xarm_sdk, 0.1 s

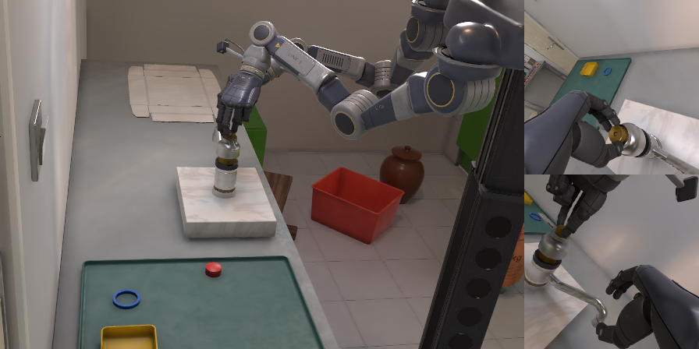R 548 -209 200, 27 21 -94, 74 57 34, 46, tips 15 17 124, 24 77 125, 7 77 125, -10 40 66, -21 39 60. L 535 -38 227, 0 0 -100, -34 -94 0, 21, tips 14 -29 124, 24 -65 125, 6 -65 125, -10 -42 56, -22 -42 51. Base. Camera 375 1434 884, 4 -89 -46, -99 -11 11
right.set_servo_cartesian([548.4, -209.3, 200.4, 159.9, 0.0, 127.6])
right.set_gripper_position(404)
right.move_thumb(15.1, 16.6, 124.0)
right.move_index(23.6, 77.0, 125.2)
right.move_middle(6.5, 77.3, 125.3)
right.move_ring(-9.8, 40.4, 66.1)
right.move_little(-21.1, 39.0, 59.7)
left.set_servo_cartesian([534.7, -38.5, 227.2, 180.0, 0.3, -20.1])
left.set_gripper_position(188)
left.move_thumb(13.8, -28.7, 124.1)
left.move_index(24.3, -65.3, 125.2)
left.move_middle(6.3, -64.5, 125.0)
left.move_ring(-9.7, -42.2, 56.0)
left.move_little(-21.9, -42.2, 50.9)
base.move(0.0, 0.0, 0.0)

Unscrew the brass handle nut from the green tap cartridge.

right.set_gripper_position(406)
right.move_thumb(15.1, 15.7, 124.4)
right.move_index(23.3, 77.1, 125.3)
right.move_middle(6.5, 77.1, 125.3)
right.move_ring(-9.9, 40.5, 66.6)
right.move_little(-20.8, 38.7, 60.2)
left.set_servo_cartesian([534.6, -38.0, 226.3, 179.9, 0.3, -37.0])
left.set_gripper_position(223)
left.move_thumb(13.8, -27.5, 124.1)
left.move_index(24.3, -67.0, 125.2)
left.move_middle(6.3, -66.3, 125.0)
left.move_ring(-9.8, -42.4, 55.9)
left.move_little(-21.5, -41.7, 51.1)
base.move(0.0, -0.1, 0.0)
